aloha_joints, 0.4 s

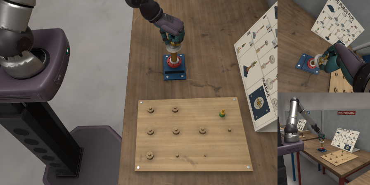R joints -56 42 -37 111 26 3 15, 528 182 1000, -1 0 -100, 99 -11 -1, 15, tips 14 26 124, 15 68 126, 7 44 74, -10 40 66, -21 39 60. Torso joints 803. Base. Camera 519 -558 1689, -13 59 -80, 99 5 -13
[-0.979, 0.735, -0.641, 1.939, 0.446, 0.060, 0.255, 0.16, 0.014, 0.026, 0.124, 0.015, 0.068, 0.126, 0.007, 0.044, 0.074, -0.010, 0.040, 0.066, -0.021, 0.039, 0.060, 0.803, 0.000, 0.000, 0.000]

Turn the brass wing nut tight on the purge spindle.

[-1.344, 1.161, -1.153, 1.693, 0.554, 0.723, 1.083, 0.15, 0.016, 0.027, 0.124, 0.015, 0.067, 0.125, 0.007, 0.043, 0.074, -0.010, 0.040, 0.066, -0.021, 0.039, 0.060, 0.803, 0.000, 0.000, 0.000]
